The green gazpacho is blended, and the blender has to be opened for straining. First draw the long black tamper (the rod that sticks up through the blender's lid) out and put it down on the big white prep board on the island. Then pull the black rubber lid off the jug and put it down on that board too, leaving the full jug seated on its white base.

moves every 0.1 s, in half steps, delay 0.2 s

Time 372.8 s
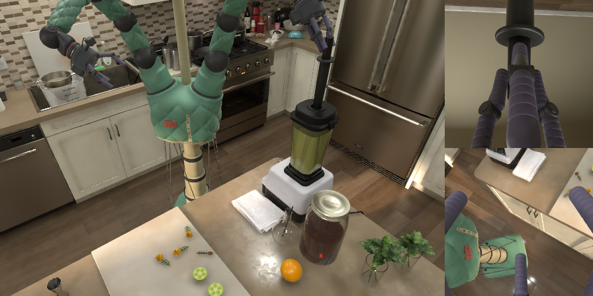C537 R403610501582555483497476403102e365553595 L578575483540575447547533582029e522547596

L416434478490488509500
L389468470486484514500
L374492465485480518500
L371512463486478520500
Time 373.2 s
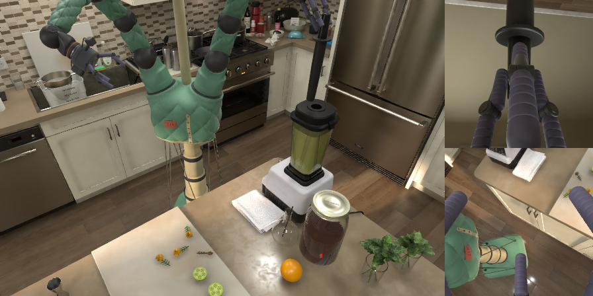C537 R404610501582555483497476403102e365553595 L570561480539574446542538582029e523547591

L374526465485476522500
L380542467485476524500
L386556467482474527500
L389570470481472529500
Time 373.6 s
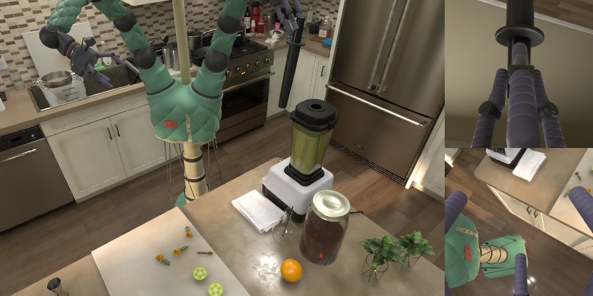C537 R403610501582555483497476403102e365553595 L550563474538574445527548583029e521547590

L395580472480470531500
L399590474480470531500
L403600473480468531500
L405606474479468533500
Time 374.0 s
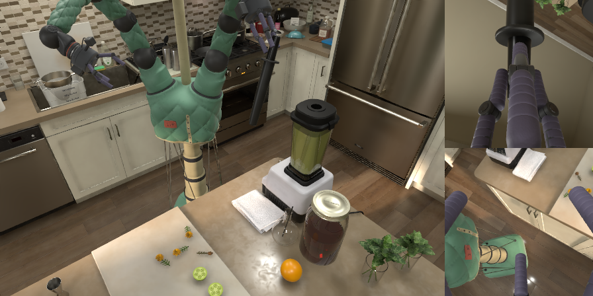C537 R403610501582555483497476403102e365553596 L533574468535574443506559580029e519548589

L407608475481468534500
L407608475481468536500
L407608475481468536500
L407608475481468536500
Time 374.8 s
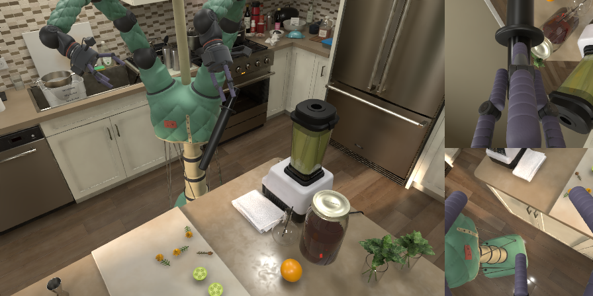C537 R403610501582555483497476403102e365553596 L503609458530573439456568560029e514552579

L408608477484468537500
L409606475484468537500
L409606475484468537500
L409606475484468537500
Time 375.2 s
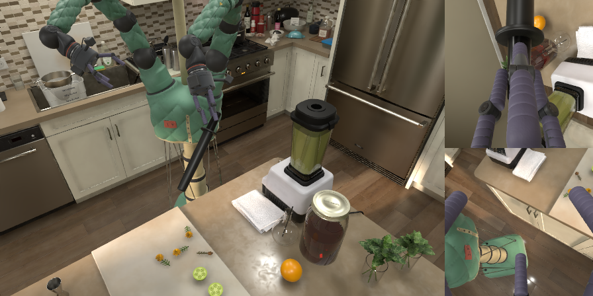C537 R403610501582555483497476403102e365553596 L488627454527573437435562544029e508557570

L407608475484468537500
L407608475484468537500
L409608475486470538500
L409608475486470538500
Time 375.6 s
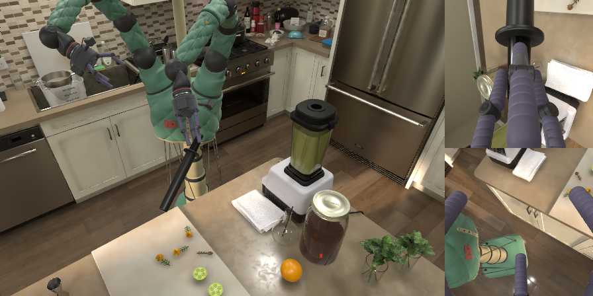C537 R403610501582555483497476403102e365553596 L473645449524573436417550526029e500564560

L409606475486470539500
L409606475486468539500
L409606475487468540500
L410608473488468538500
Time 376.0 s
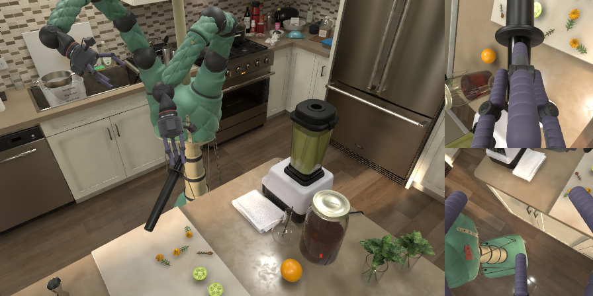C537 R403610501582555483497476403102e365553596 L459663444520572434406533507029e490575550

L410608473488470538500
L410606473488470538500
L409606475488470538500
L410606473489468541500
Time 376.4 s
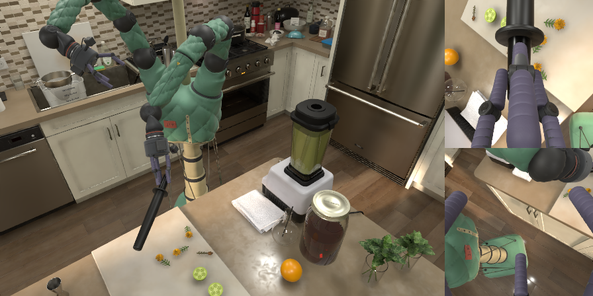C537 R403610501582555483497475403102e365553596 L444681439517572433402513488029e479589542

L410606473489468541500
L412606474489470541500
L413604475490470539500
L419604477491472535500
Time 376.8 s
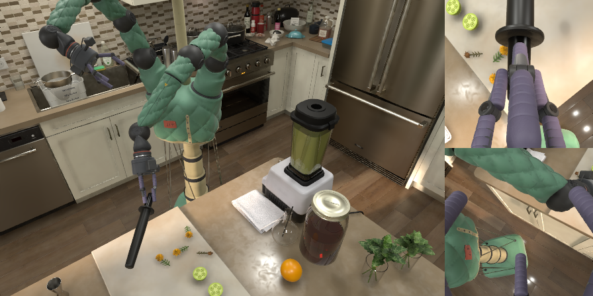C537 R403610501582555483497475403102e365553596 L429698435514572432405491471029e468605536

L427602478493476531500
L440602483493482525500
L456598486494486521500
L471594492
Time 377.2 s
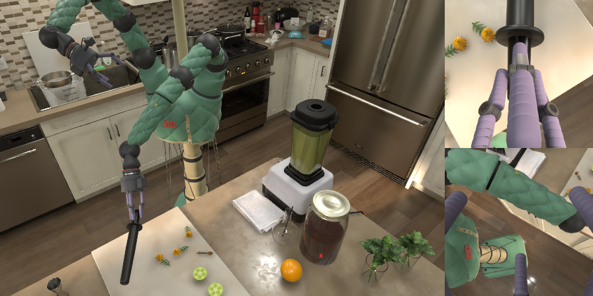C537 R403610501582555483497475403102e365553596 L416716431511572431414473458029e457625532

L483588494497494509500e474590489
L492578497e481576489
L498562499
L500542500
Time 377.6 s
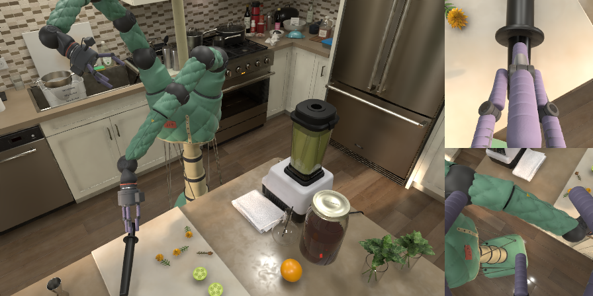C537 R403610501582555483497475403102e365553596 L410732429509571431418466454029e451641531

L502524501
L504510501
hold
hold
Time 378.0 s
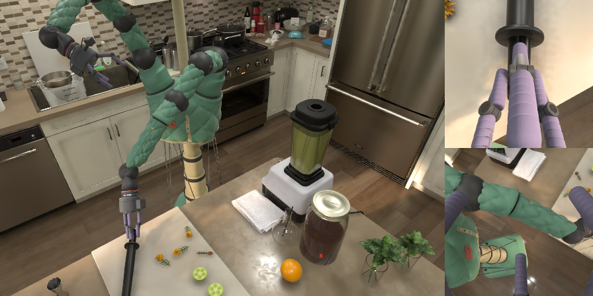C537 R403610501582555483497476403102e365553596 L410739429509571430419465454029e450649531

hold
L503500503500500500519
hold
hold
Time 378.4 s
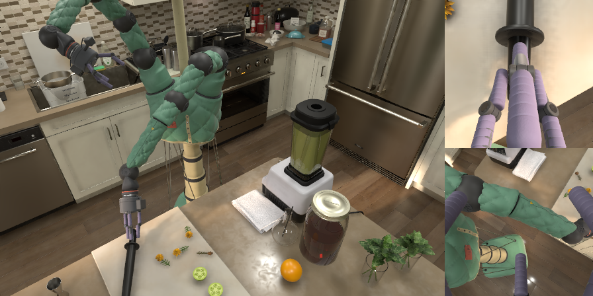C537 R403610501582555483497475403102e365553596 L410739429509571430419464454029e450650531

hold
hold
hold
L503494503
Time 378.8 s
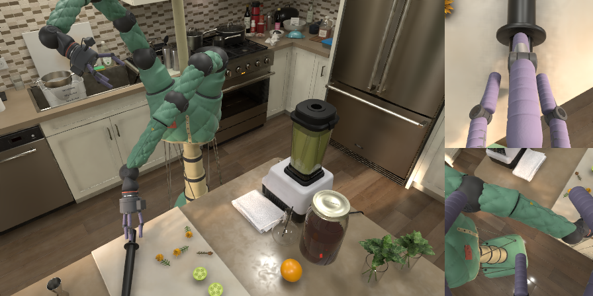C537 R403610501582555483497476403102e365553596 L410740429509571430419465454048e450650531

L504484508
L502468513
L501442522
L500418528
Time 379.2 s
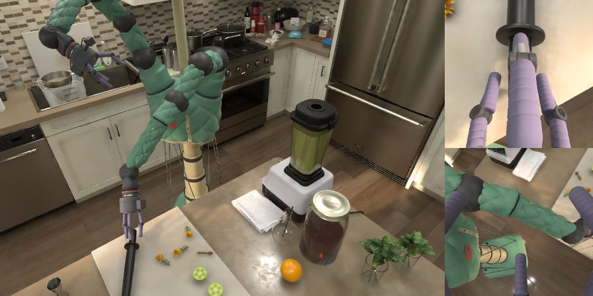C537 R403610501582555483497476403102e365553596 L410739429509571430419465454048e450649531

L507394528500498500500
L517380523502496501503
L537374520504494499500
L559378519504492499500
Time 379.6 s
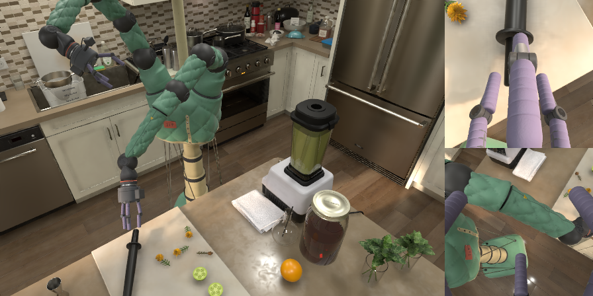C537 R403610501582555483497476403102e365553596 L410727433509571430419464454048e452639533

L583386524504490499500
L600394528504490501500
L612400530506488502500e579392522
L617404534506488502503
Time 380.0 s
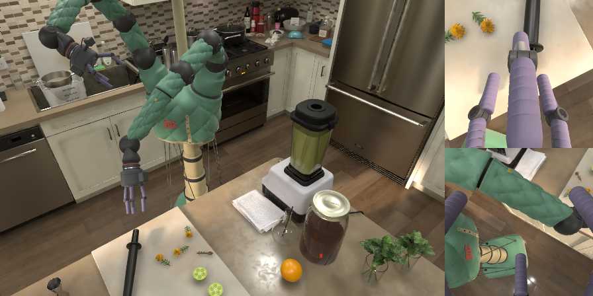C537 R403610501582555483497476403102e365553596 L419708436512572431421465450051e458620535

L618406532506488502500
L620406533504488499500
L618404532504488499500
L620404533504488499503
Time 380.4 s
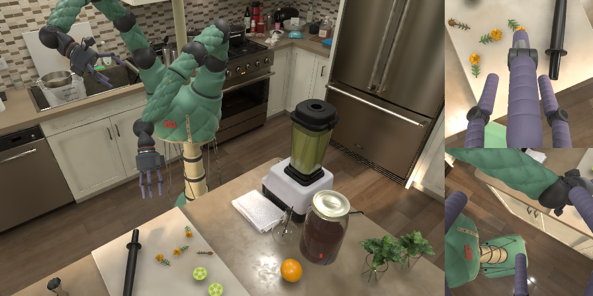C537 R403610501582555483497476403102e365553596 L436693441514574434424465445054e471604540

L619406535506488502500
L620404533506488502500
L618404532506488502500
L618404532506488500503
